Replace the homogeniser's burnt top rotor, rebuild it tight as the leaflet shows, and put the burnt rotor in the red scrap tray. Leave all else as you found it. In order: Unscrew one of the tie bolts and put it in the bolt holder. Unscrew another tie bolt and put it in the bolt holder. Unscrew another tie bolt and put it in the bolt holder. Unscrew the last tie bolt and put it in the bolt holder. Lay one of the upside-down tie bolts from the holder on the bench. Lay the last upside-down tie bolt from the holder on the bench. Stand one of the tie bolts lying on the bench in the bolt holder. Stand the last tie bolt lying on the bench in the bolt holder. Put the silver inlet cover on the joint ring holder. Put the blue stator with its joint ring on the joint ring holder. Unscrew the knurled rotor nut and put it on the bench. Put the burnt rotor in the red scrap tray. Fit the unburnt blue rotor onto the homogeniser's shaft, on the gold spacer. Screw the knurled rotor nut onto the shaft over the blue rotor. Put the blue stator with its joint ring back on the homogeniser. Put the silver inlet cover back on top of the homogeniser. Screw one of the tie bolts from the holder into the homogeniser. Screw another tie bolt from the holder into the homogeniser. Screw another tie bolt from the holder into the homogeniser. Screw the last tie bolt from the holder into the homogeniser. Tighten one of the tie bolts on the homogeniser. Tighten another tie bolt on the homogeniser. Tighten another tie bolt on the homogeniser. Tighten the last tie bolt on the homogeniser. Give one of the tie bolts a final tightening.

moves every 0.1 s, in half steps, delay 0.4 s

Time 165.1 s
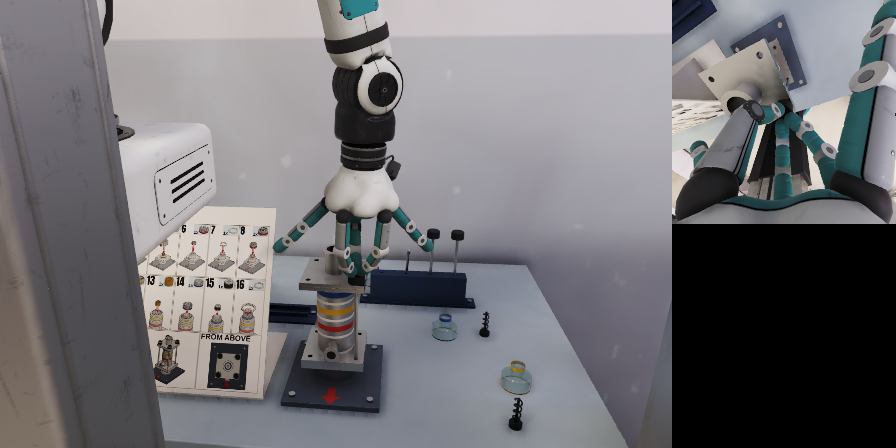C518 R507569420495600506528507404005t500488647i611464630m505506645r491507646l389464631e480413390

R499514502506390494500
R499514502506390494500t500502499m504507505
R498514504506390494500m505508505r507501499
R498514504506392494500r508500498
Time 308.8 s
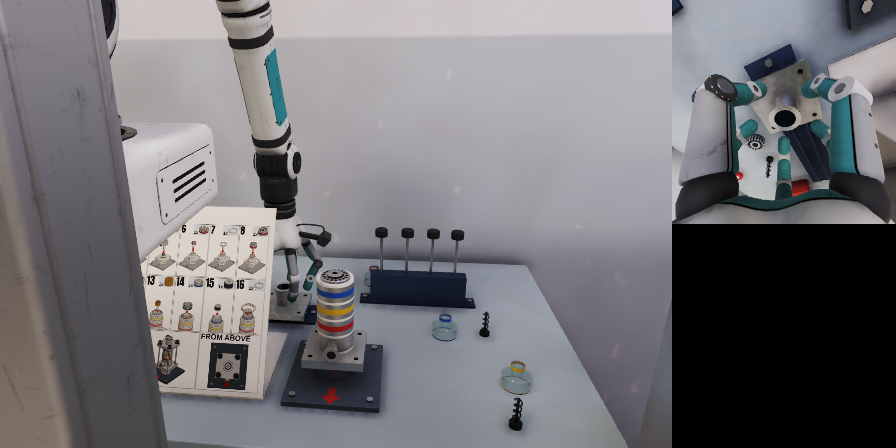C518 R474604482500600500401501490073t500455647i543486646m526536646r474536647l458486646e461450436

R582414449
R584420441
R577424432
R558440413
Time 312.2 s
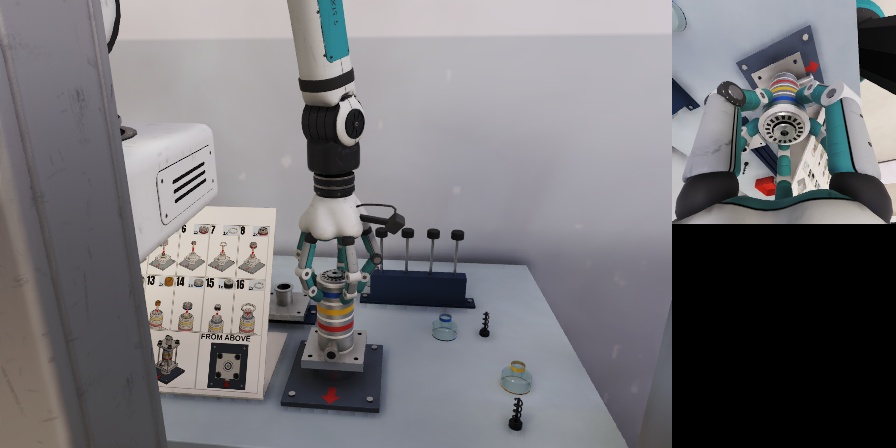C518 R500582431500600500401500490052t500466646i533489646m520528646r480528647l467489646e480423406

R499464497
R500442500
R501428503
R501438519
R504460543
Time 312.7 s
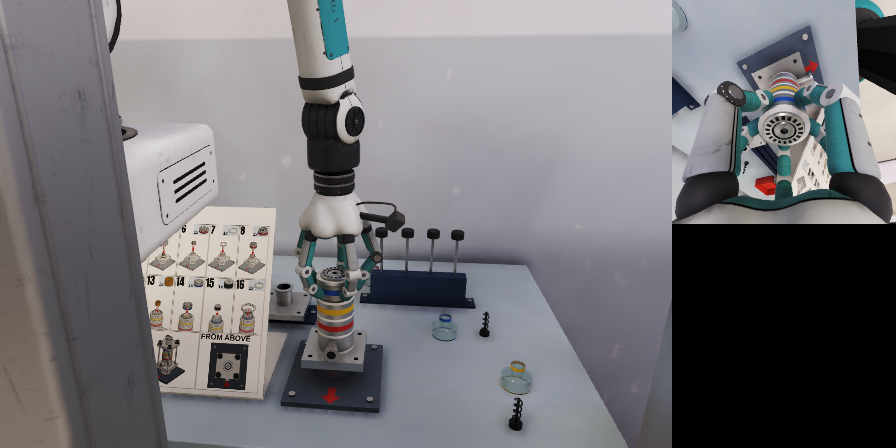C518 R500579431500600500401500490050t500468646i532489646m519527646r480527646l469489646e478420404

R509484575
R511496601
R507504617
R501508621
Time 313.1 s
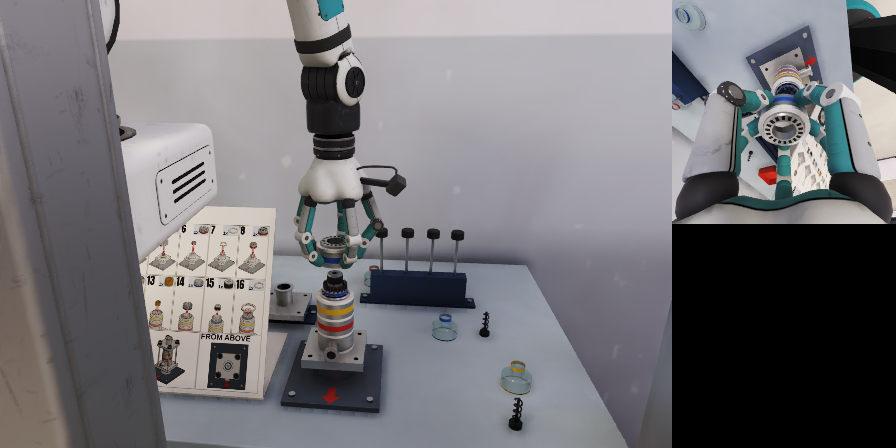C518 R500567435501600500401501490050t500468646i532489646m519527646r480527646l469489645e472414399

R478518609
R450528593
R424538575
R407546559
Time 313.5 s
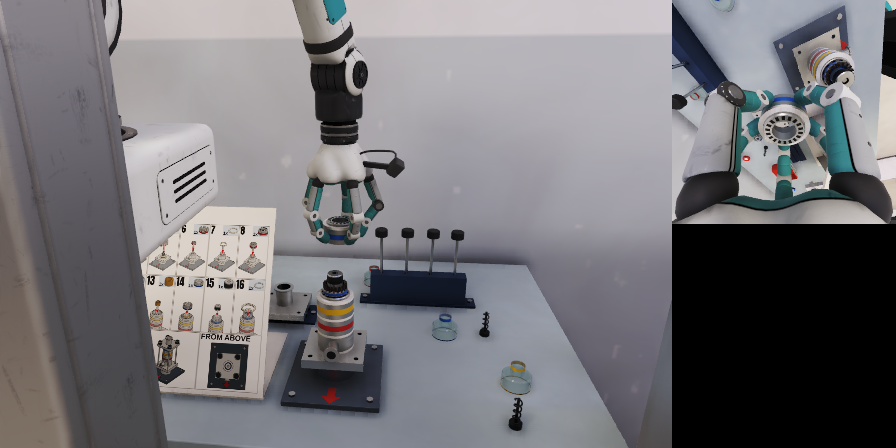C518 R502568456500600500401500490050t500468646i532489646m519527646r480527646l469489645e472419407

R397550549502500501500
R394550545
R394552536t500519491i474510486m485476486l525510486
R392554524
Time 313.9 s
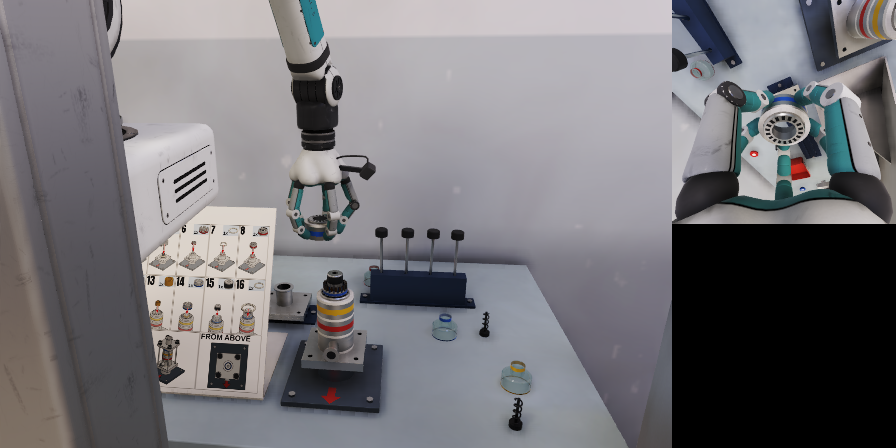C518 R490576476500600499401500490050t500468646i532489646m519527646r480527646l469489645e468429419

R390554511
R391554500
R407558495
R430562494
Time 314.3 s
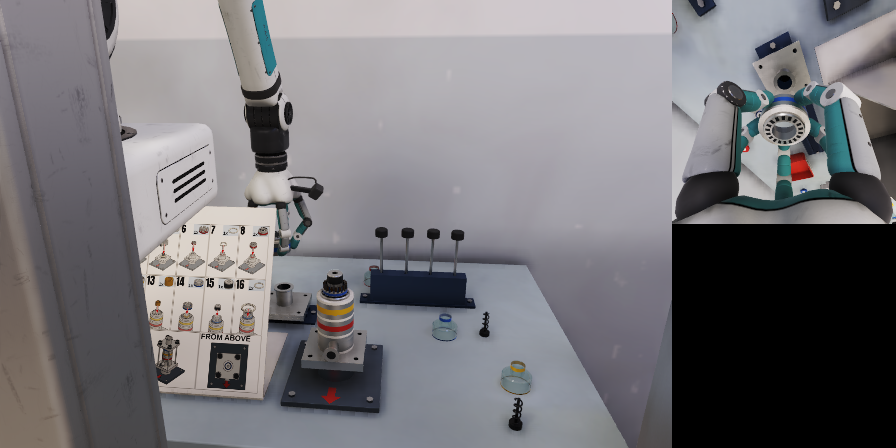C518 R464589485500600500401500490050t500468646i532489646m520527646r481527646l469490645e454440432

R462570495
R486574497
R500560496
R502536496
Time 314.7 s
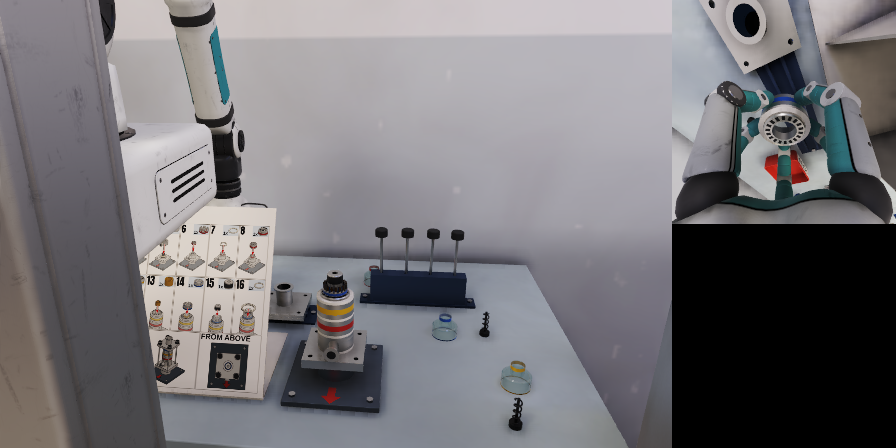C518 R444602486501600500401501490050t500468645i532489646m520527646r481527646l469490645e443449438

R501516498i474511486r517475485l525510487
hold
hold
hold
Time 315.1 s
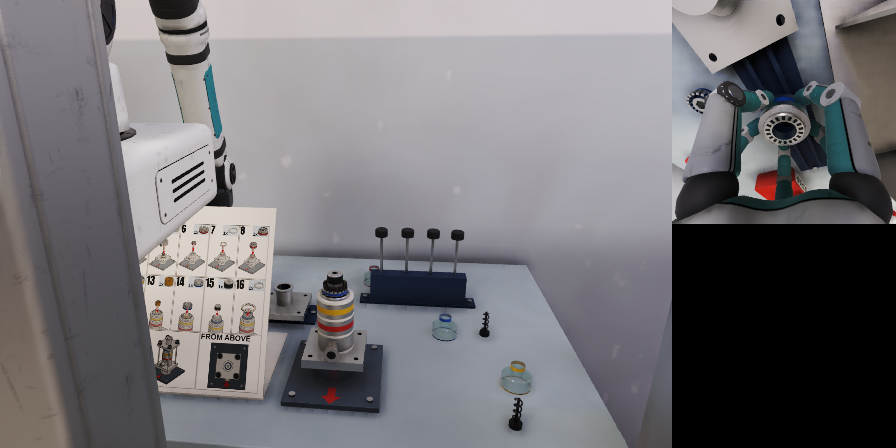C518 R442616485500600500401500490050t500468645i532489646m520527646r481527646l469490645e442460442

hold
R504498497t500512495i483507493m490485493r510484492l516506493
Rt500502499i497501499m498497499r502497499l503501499
R501498498t500499500i501500500m501500500r500501500l499500500
hold
Rt500499500m500500499r500500499
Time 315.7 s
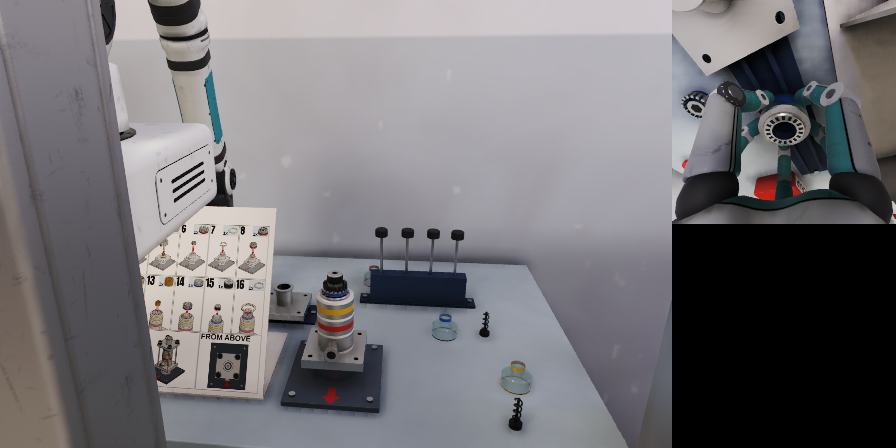C518 R442617486500600500401500490050t500468645i532489646m520527646r481527646l469490645e442461443

Ri500500499l499500500
Rt500497500i503499500m502503500r498503500l497499500
Rt500492500i507498500m504506500r495506500l493498500
Ri507498501m504506501
Ri504499501m503503501l496499501
R502492496r499501501
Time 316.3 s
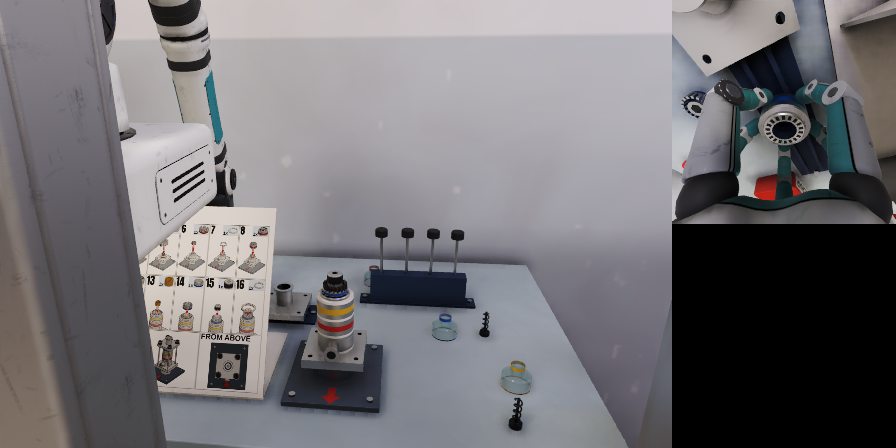C518 R442617486500600500401500490056t500464646i535488646m521530646r479530646l466489646e442461443

R502478496t500500501
R501462498l499500500
R501450498
R502454496
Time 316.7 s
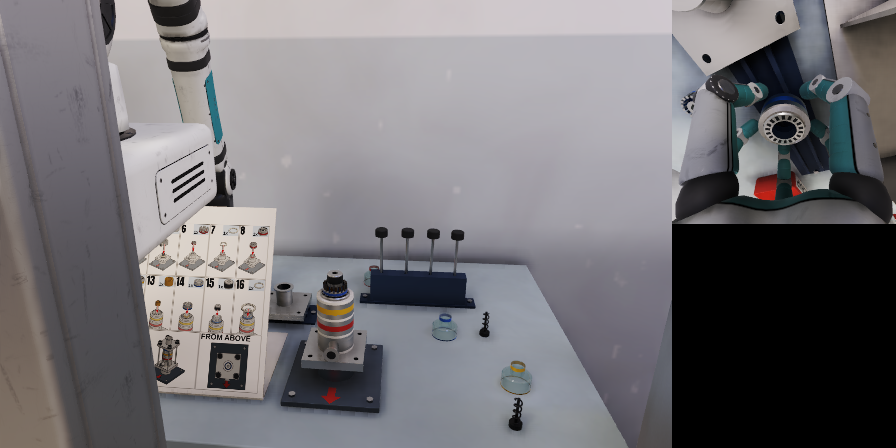C518 R442616485500600500401500490070t500457646i541486647m525535647r475535646l460487647e442461442

R504474497
R503492499
hold
R501498498
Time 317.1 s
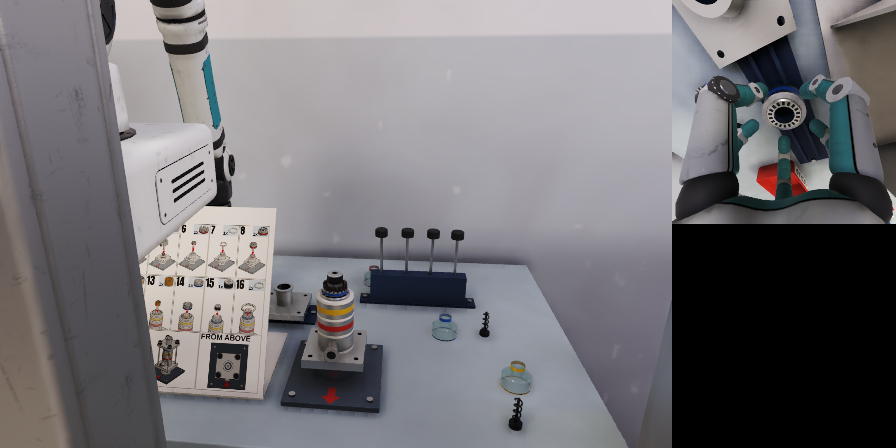C518 R442608485500600500401500490070t500457647i541486647m526535647r475535647l459487647e442453440

R502488496500502500500t500504500i497501500m498498500r502497500l503501500
R504466497500504500500t500507500i494502500m496495500r504494500l506502500
R514440499500512500500t500510500i491503500m494493500r506492500l509503500
R533412502500528500500t500510500i489504500m493491500r506491500l510503500
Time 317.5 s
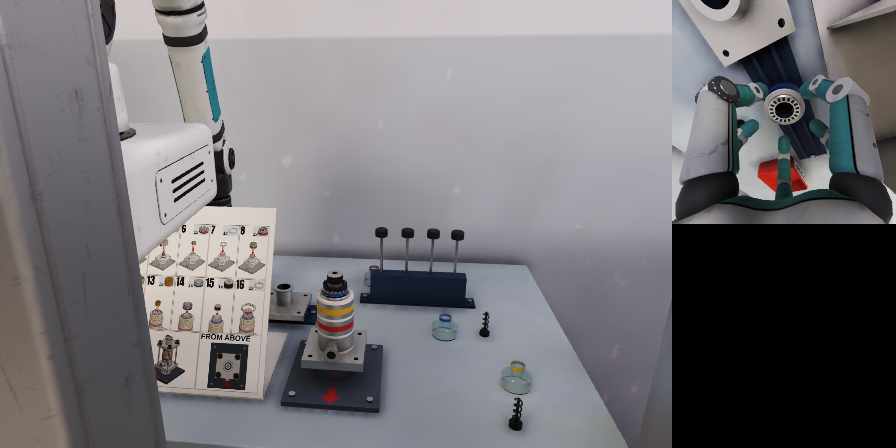C518 R442607486500600500401500490070t500457647i541486647m526535647r475535647l459487647e442453440

R551396502500546500500t500506500i489504500m493491500r506491500l511503500
R564392503500560500500t500506500i494502500m497495500r503495500l505502500
R572400500499576502500i496501500m497496500r503496500l505502500
R580414491499594502500t500506498i493502497m496494497r505494497l506502497
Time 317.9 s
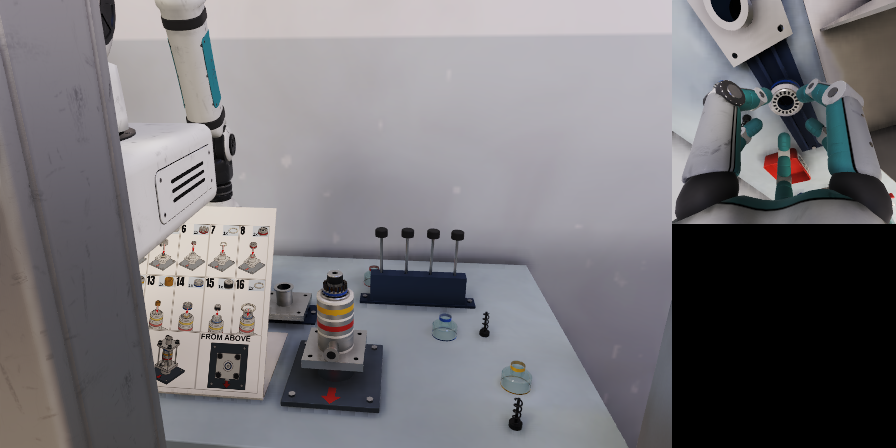C518 R445595486500600500400500500051t500468647i532489647m520528647r480527647l467489647e443443435

R581434480500606500500t500501500i499501500m499499500r501499500l502501500
R579456472498612499500
R575472470498616499500m501501501
R574478467500616500500r499501500
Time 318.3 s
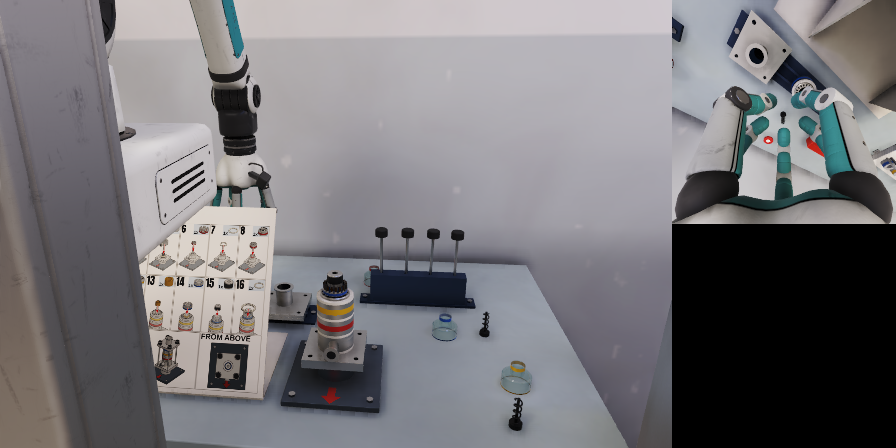C518 R460574486500600501415499553036t500474647i525492647m515521646r485521647l475492646e451430425

R574480467500616500500
R574478467500616500500
R572478468500614500500
R570480467500614500500
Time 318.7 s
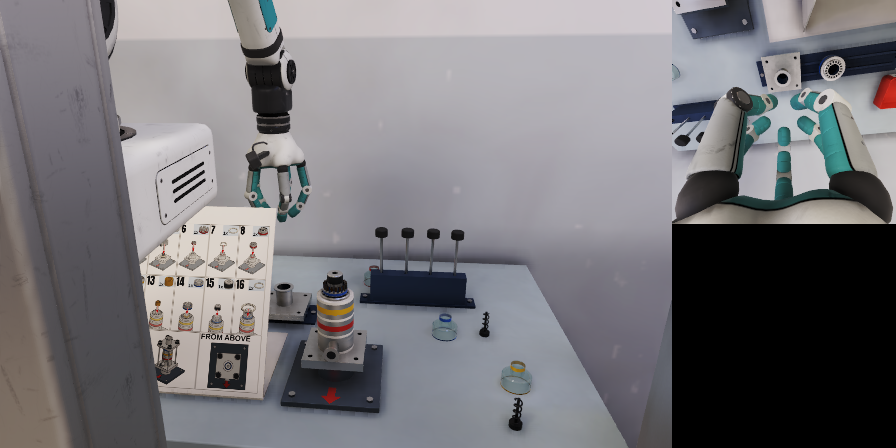C518 R474568481500600500473500596036t500474647i525492647m515521647r485521647l475492647e457425420

R567482463500616500500
R559484461498616499500
R546488457498614499500
R531494451500614500500
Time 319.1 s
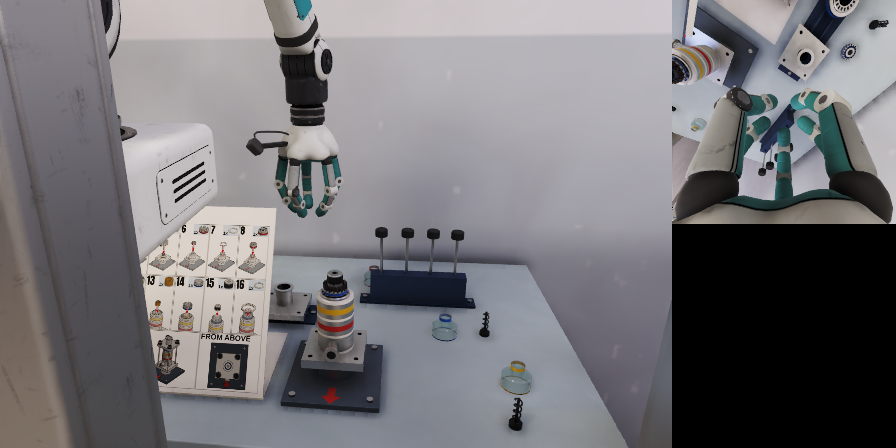C518 R490563474500600501555500584036t500474647i525492647m515521647r484521647l475492647e464422415

R517500443500616500500
R505506437500616500500
R497508435500616500500
R491508432500616500500
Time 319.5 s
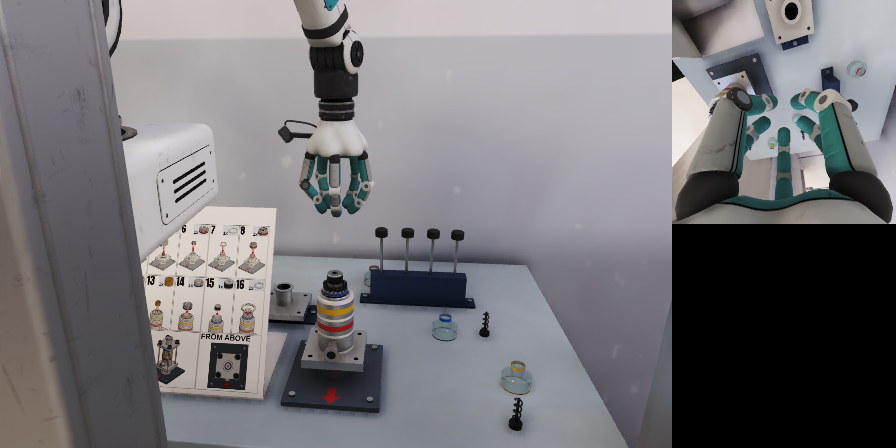C518 R502561464500600500600500503036t500474647i525492647m515521647r484521647l475492647e470419408

R491508432498616499500
R491510432498614499500
R493510433500614500500
R492512434500612500500
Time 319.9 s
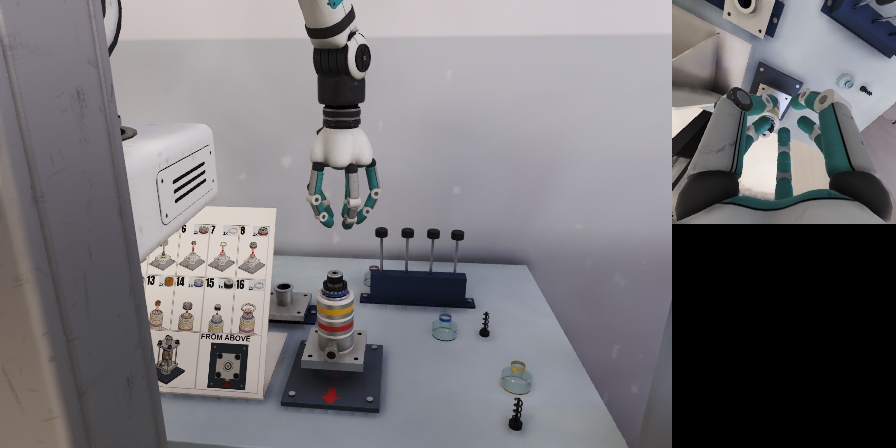C518 R502562451500600500567501426036t500474647i525492647m515521647r484521647l475492647e470416402

R493520442500600500500
R495536459500572500500
R498550474498542499500
R499554488498518499500
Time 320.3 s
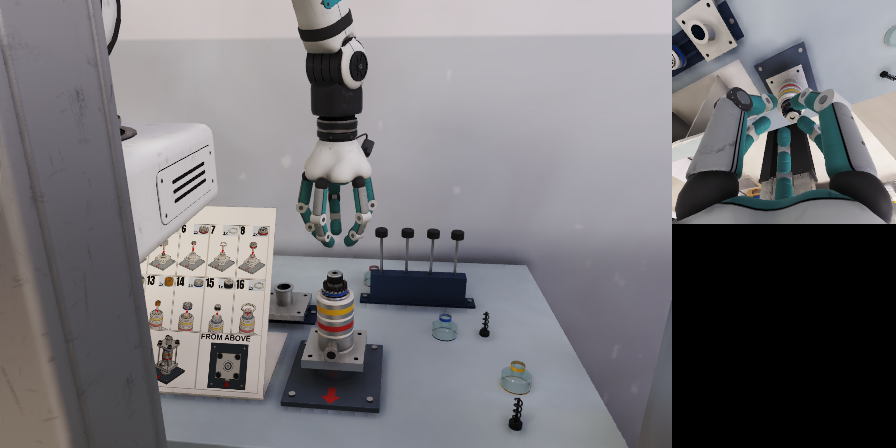C518 R500565437500600500490500401036t500474647i525492647m515521647r484521647l475492647e471413398

R499542497
R498520499
R499504497
hold
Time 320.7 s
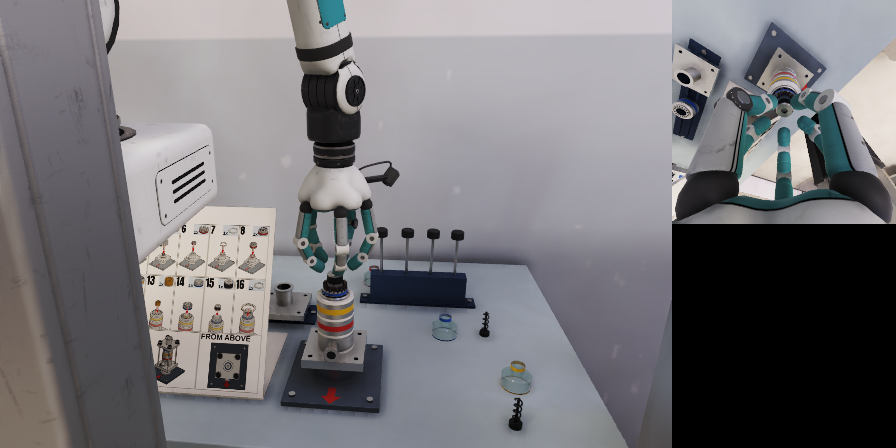C518 R500575431500600500454500411036t500474647i525492647m515521647r484521647l475492647e476417401

hold
hold
hold
hold
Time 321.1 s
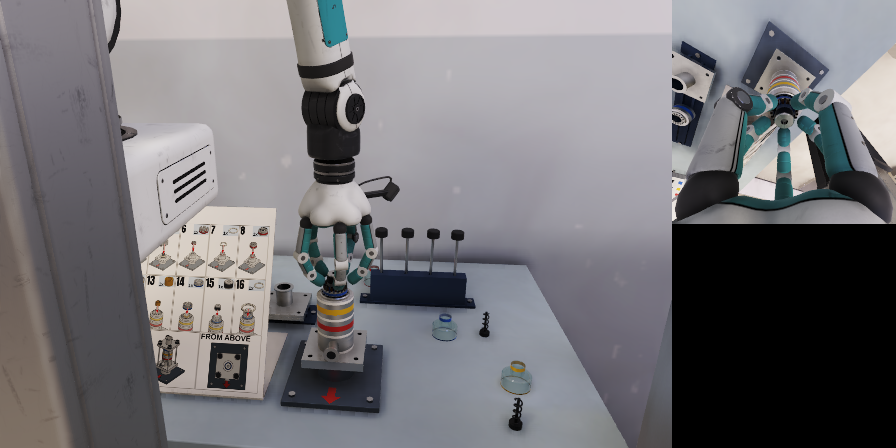C518 R500577431500600500454500411036t500474647i525492647m515521647r484521647l475492647e477419403

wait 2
Rt500503500i497501500m498498500r501498500l503500500
Rt500506500i494501500m497496500r503496500l505501500
Rm497496500l505501500
Rt500506500i494502500m497496500r503496500l505502500
Rt500505500i495502500m497496500r503496500l505502500
Rt500502499i498501499m498498499l503501499
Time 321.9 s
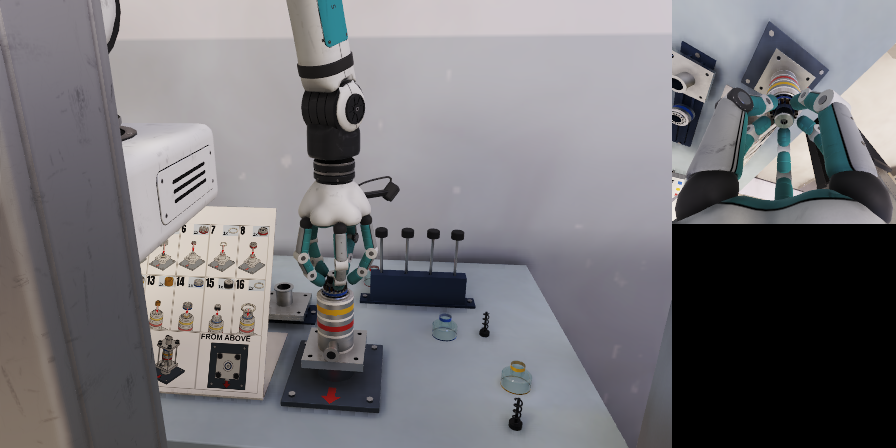C518 R500577431500600500455500411032t500477647i523493647m514519647r485520647l477492647e477419403

Rt500506497i491503495m495493496r505493496l509503496
Rt500510495i486504492m492489493r508489493l513504493
R499498497t500511494i485505491m491487491r509487491l515505491
Rt500512494i484505491m490487491r510486491l515505491
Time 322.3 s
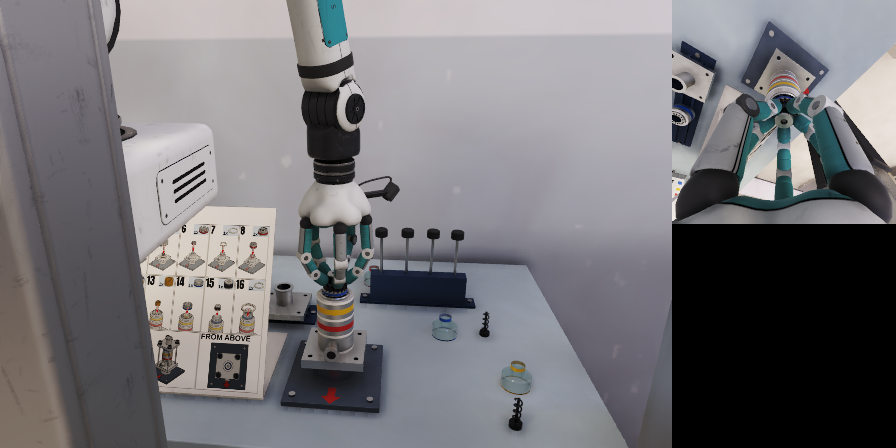C518 R500578431500600500455500411020t500483646i517495646m511515646r489515647l483494646e477419403

R499496497500498500500t500511494m491487491r509487491
R499496497500494500500
R499496497500490500500
R499496497500484500500
R499496497500470500500
R499496497502438501500
R499496497502408501500m493486492r511488491l514508491
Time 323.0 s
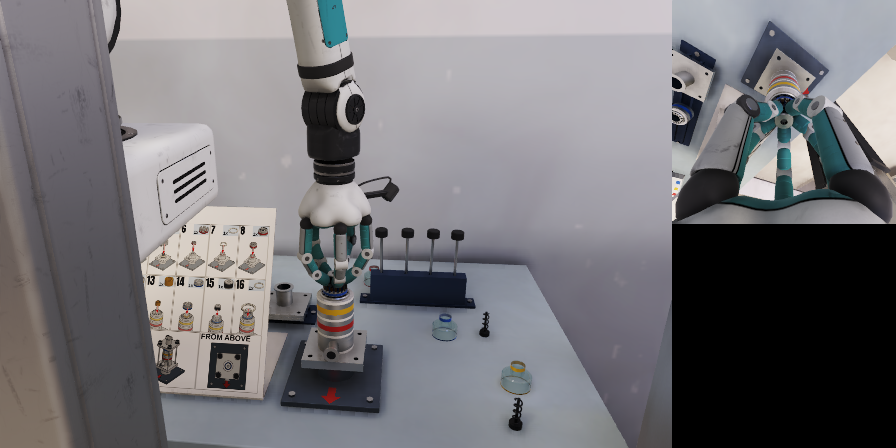C518 R500578431500600500457500410018t500484646i516495646m510514646r489515646l484494646e477419403

R497496496500396500500i485501492m496485492r513490491l513511491
R497496496500394500500i486498493m498483492r515492491l512514491
R499496497500392500500i484494493m499483492r517495492l510516492
R499496497500392500500i484493492m500482492l509516492
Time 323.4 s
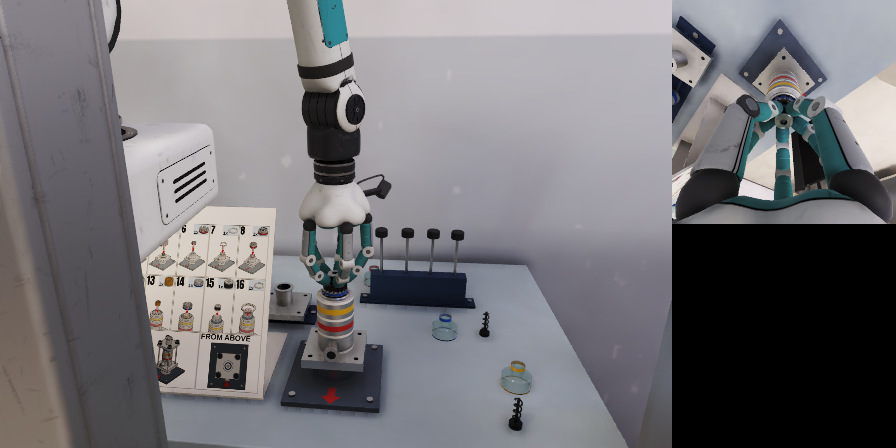C518 R500578431500600500490500401019t500484646i516498646m507516646r486512646l485491646e478419403

R501496498500392500500
R501496498500394500500i482500490m493485491r511490492l511510492
R503496499500394500500i483506491m488487491r507487492l513506493
R503496499500394500500t500512493i484507490m487488490r506486491l513504492
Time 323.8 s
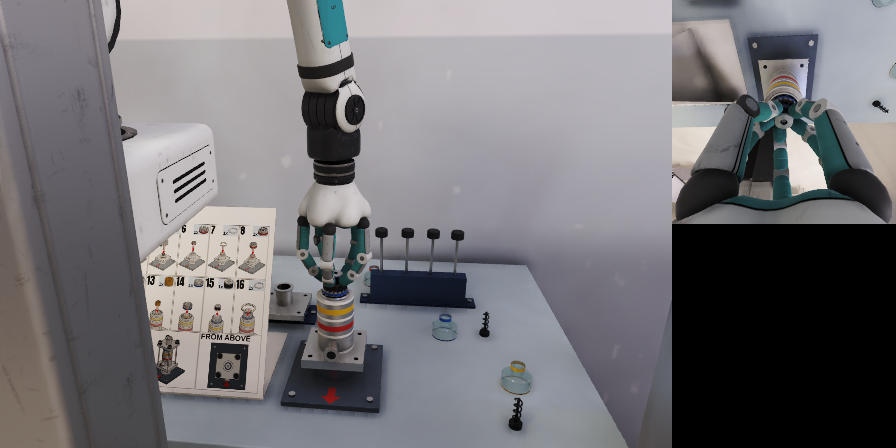C518 R499578431500600500563500422018t500484646i517497646m510515646r488513645l485493646e477419403

R502496501500394500500
R502498501500394500500t500511494i484507490m488488491r507487492l513504492
R501496498501394498500
R501496498503394499500t500512493i484507490m489486490r508486491l515505491
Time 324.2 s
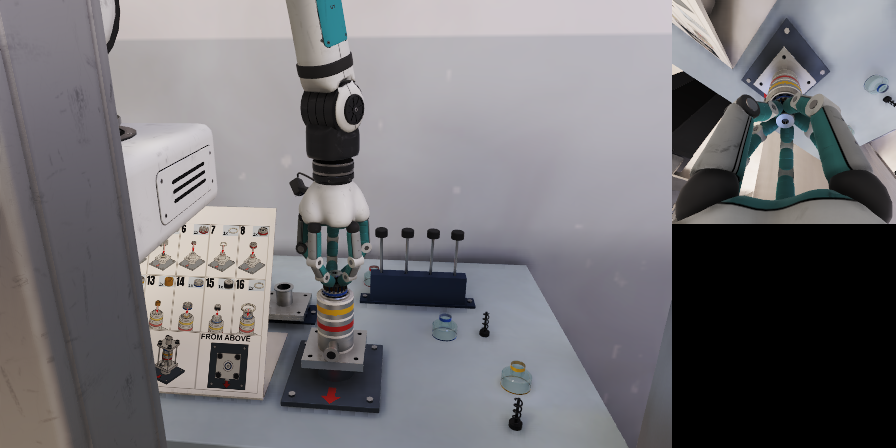C518 R499578431500600500599500489018t500484646i515491646m513512646r493516645l484497646e477419403

R500498500500394500500i483507490
R500498500500394500500i484507490
R500496500500394500500
R500496500500396500500l515507491
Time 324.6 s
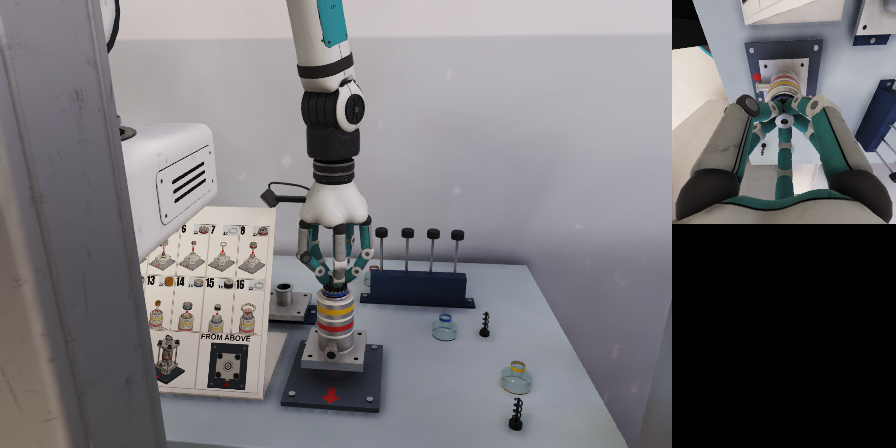C518 R499577431500600500578500562018t500484646i515493646m511514646r491515646l484495646e477419403

R500498500500394500500
R500498500500394500500
R500498500501394498500
R500498500501394498500
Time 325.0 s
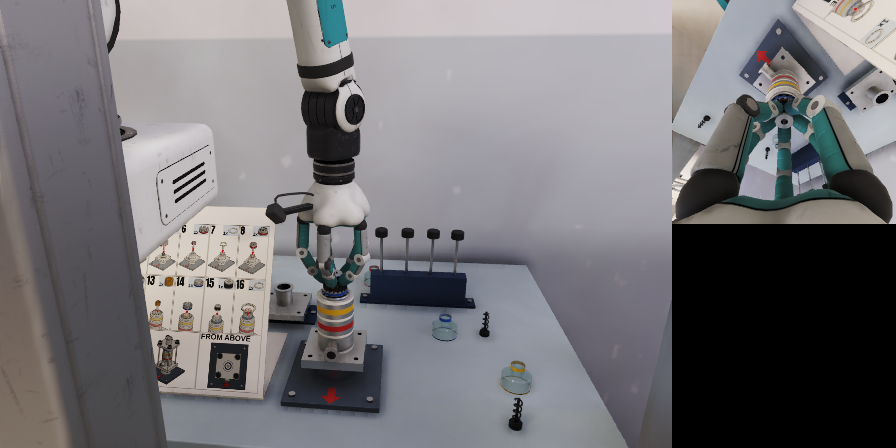C518 R499577431500600500512500599018t500484646i516494646m511514646r490515646l484495646e477419403

R500498500500394500500i483508490r509486491
R498498499500394500500
R498498499500396500500
R498498499500396500500
